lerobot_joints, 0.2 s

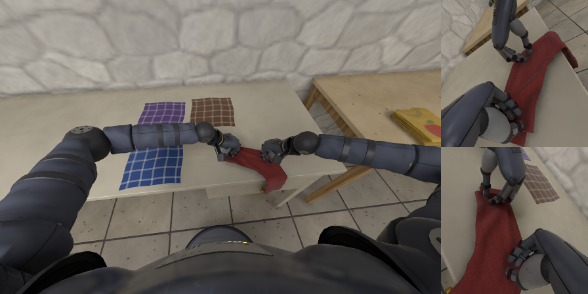R joints 63 69 -93 121 48 -45 37, 436 -244 820, -9 -5 -99, 87 48 -10, 8, tips 15 35 125, 21 58 126, 4 58 125, -12 59 122, -28 61 110. L joints 71 18 -98 93 64 -40 12, 474 -84 818, 0 0 -100, -34 94 0, 8, tips 15 -36 124, 21 -58 125, 4 -58 125, -12 -59 122, -28 -61 109. Torso joints 692. Base. Head -5 55. Camera 122 -6 1393, 57 -5 -82, -9 -100 0
{"right_j1.pos": 63.3, "right_j2.pos": 69.4, "right_j3.pos": -92.9, "right_j4.pos": 120.6, "right_j5.pos": 47.8, "right_j6.pos": -44.7, "right_j7.pos": 37.0, "right_grip.pos": 8, "right_thumb_x.pos": 15.2, "right_thumb_y.pos": 35.3, "right_thumb_z.pos": 124.5, "right_index_x.pos": 20.8, "right_index_y.pos": 57.9, "right_index_z.pos": 126.0, "right_middle_x.pos": 3.9, "right_middle_y.pos": 58.2, "right_middle_z.pos": 125.4, "right_ring_x.pos": -12.4, "right_ring_y.pos": 59.0, "right_ring_z.pos": 121.9, "right_little_x.pos": -27.7, "right_little_y.pos": 60.8, "right_little_z.pos": 109.6, "left_j1.pos": 71.4, "left_j2.pos": 18.4, "left_j3.pos": -98.4, "left_j4.pos": 93.0, "left_j5.pos": 64.1, "left_j6.pos": -40.5, "left_j7.pos": 11.5, "left_grip.pos": 8, "left_thumb_x.pos": 15.4, "left_thumb_y.pos": -35.5, "left_thumb_z.pos": 124.2, "left_index_x.pos": 20.9, "left_index_y.pos": -57.8, "left_index_z.pos": 125.3, "left_middle_x.pos": 3.8, "left_middle_y.pos": -58.3, "left_middle_z.pos": 125.1, "left_ring_x.pos": -12.3, "left_ring_y.pos": -58.7, "left_ring_z.pos": 121.6, "left_little_x.pos": -27.8, "left_little_y.pos": -61.1, "left_little_z.pos": 109.2, "t1.pos": 692.2, "forward.pos": 0.0, "left.pos": 0.0, "turn_left.pos": 0.0, "pan.pos": -5.0, "tilt.pos": 55.0}

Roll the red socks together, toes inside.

{"right_j1.pos": 63.4, "right_j2.pos": 68.5, "right_j3.pos": -92.8, "right_j4.pos": 119.6, "right_j5.pos": 48.3, "right_j6.pos": -44.7, "right_j7.pos": 36.6, "right_grip.pos": 9, "right_thumb_x.pos": 15.2, "right_thumb_y.pos": 35.2, "right_thumb_z.pos": 124.8, "right_index_x.pos": 20.9, "right_index_y.pos": 59.6, "right_index_z.pos": 125.5, "right_middle_x.pos": 3.9, "right_middle_y.pos": 58.7, "right_middle_z.pos": 125.4, "right_ring_x.pos": -12.3, "right_ring_y.pos": 59.1, "right_ring_z.pos": 121.9, "right_little_x.pos": -27.6, "right_little_y.pos": 60.9, "right_little_z.pos": 109.5, "left_j1.pos": 71.5, "left_j2.pos": 18.5, "left_j3.pos": -98.4, "left_j4.pos": 92.1, "left_j5.pos": 65.2, "left_j6.pos": -40.1, "left_j7.pos": 10.2, "left_grip.pos": 8, "left_thumb_x.pos": 15.4, "left_thumb_y.pos": -35.9, "left_thumb_z.pos": 124.3, "left_index_x.pos": 20.9, "left_index_y.pos": -58.0, "left_index_z.pos": 125.4, "left_middle_x.pos": 3.8, "left_middle_y.pos": -59.2, "left_middle_z.pos": 125.9, "left_ring_x.pos": -12.3, "left_ring_y.pos": -58.6, "left_ring_z.pos": 121.6, "left_little_x.pos": -27.8, "left_little_y.pos": -61.1, "left_little_z.pos": 109.3, "t1.pos": 692.1, "forward.pos": 0.0, "left.pos": 0.0, "turn_left.pos": 0.0, "pan.pos": -5.0, "tilt.pos": 55.0}
